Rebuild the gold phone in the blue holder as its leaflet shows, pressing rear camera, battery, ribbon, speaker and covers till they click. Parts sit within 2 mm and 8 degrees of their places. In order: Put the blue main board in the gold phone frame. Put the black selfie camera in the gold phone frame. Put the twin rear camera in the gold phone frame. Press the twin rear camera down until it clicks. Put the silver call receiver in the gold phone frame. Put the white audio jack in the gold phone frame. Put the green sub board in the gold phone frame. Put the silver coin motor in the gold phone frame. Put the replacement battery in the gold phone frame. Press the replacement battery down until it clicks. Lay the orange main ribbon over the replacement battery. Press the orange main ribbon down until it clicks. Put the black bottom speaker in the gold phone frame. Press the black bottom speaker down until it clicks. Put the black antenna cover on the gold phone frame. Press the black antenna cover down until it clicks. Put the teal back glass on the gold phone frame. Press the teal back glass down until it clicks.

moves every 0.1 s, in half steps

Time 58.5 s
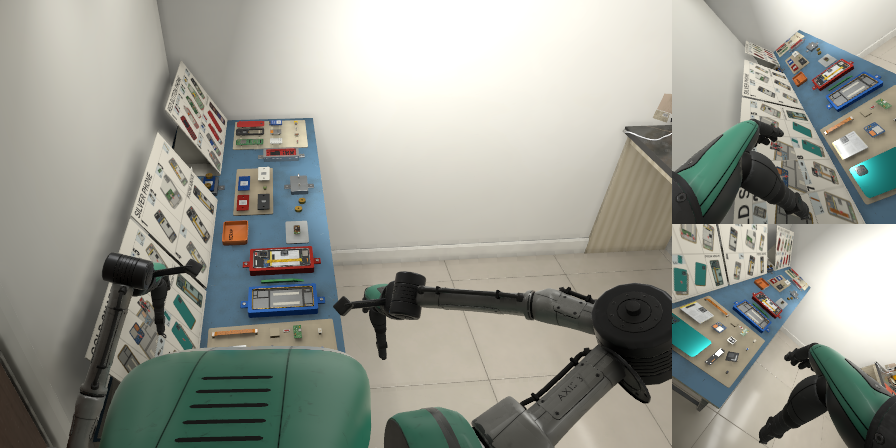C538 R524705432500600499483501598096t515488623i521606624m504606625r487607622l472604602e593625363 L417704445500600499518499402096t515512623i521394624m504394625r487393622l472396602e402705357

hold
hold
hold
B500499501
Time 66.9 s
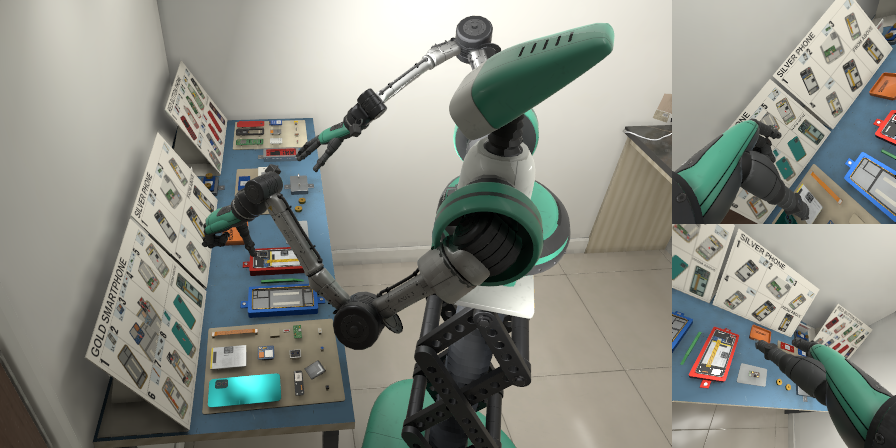C538 R501705583501600500404501527044t576584585i526638603m504648607r484638605l465614595e595626615 L443704492501600499596499474072t515512623i516395624m506456574r490460566l479461560e517706440

Rt479531482i501505495l494508492
Ri499498502m501500500
Rt495495505i493473521m500479514r500489509l499499500
Rt492479512i490441528m500426518r503448521l502477512
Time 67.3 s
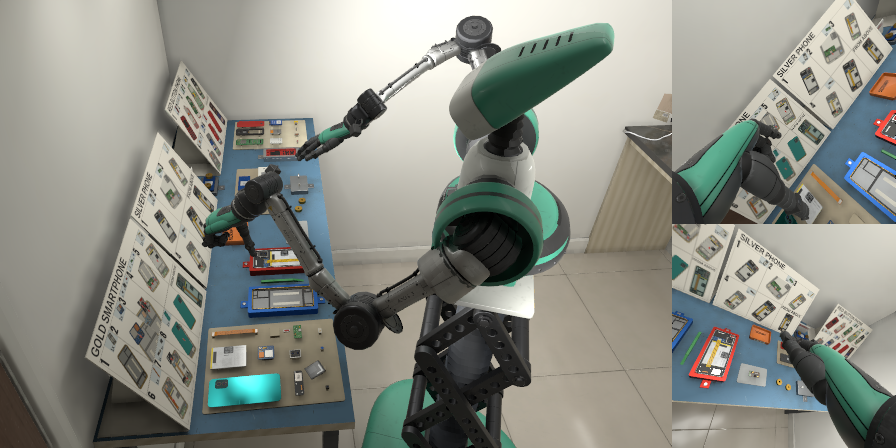C538 R501705583501600500404501527019t558598580i522627613m504638614r482635606l461616593e595626615 L443704492501600499596499474072t515512623i516395624m506456574r490460566l479461560e517706440

Rt483465511i492420520m501400483r506409498l510438505
Rt471456501i497438506m502421455r507415458l515425476
Rt472464495m502466455r505452450l512448458
Rt482477494l508483464
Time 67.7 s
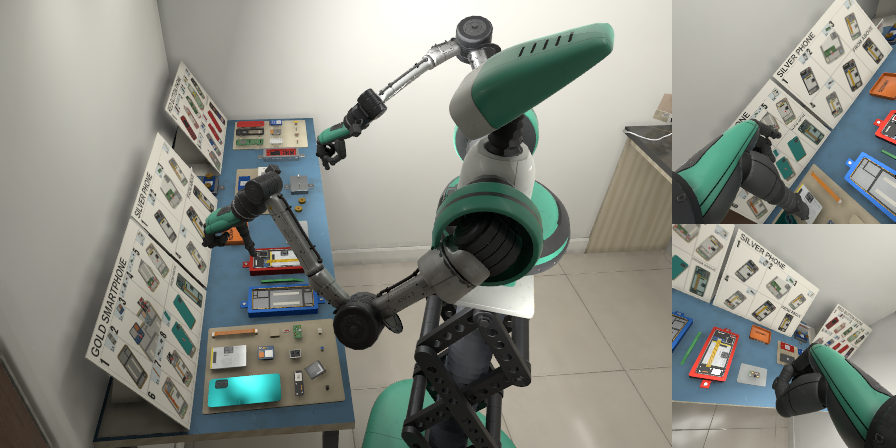C538 R502705583501600500404501527000t532556585i516555626m506545580r490541578l475540576e595626615 L443704492501600499596499474072t515512623i516395624m506456574r490460566l479461560e517706440

Rt491490495i500496499m500499494r500499492
Rt496496498i500495499r500500495l501501494
Rt497497498
R503502502500498500500i501496499
